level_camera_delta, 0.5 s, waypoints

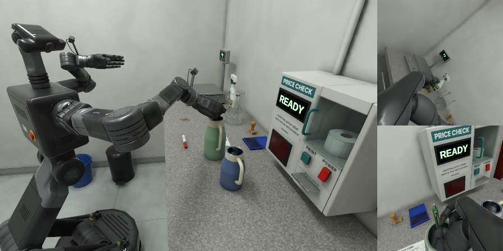R 126 328 774, 39 70 59, 83 0 -55, 0, tips 18 35 106, 19 55 108, 7 45 63, -10 43 56, -22 42 51. L -380 135 1029, 97 4 -24, -24 -5 -97, 96, tips 15 12 123, 21 -106 124, 4 -106 125, -13 -107 122, -28 -104 102. Camera 559, 0 45 89, 100 0 0

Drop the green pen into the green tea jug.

R500502500500500500499t500500501i500499500m500500500r500500500l501500500 L500500500500500500500
